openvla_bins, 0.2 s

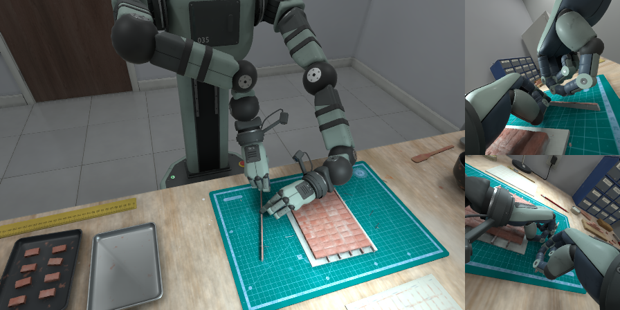R 85 77 693, 30 73 62, -7 66 -75, 0, tips 15 34 90, 16 43 91, 5 37 54, -8 36 48. L 72 128 653, -74 59 32, 42 3 91, 0, tips 18 -37 67, 14 -41 105, 5 -37 63, -9 -34 56. Camera 544, 2 -75 -66

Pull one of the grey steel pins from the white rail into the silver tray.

100 133 109 128 123 133 0 128 128 128 128 128 128 128 128 128 128 128 128 128 128 128 128 128 128 0 128 128 128 128 128 128 128 128 128 128 128 128
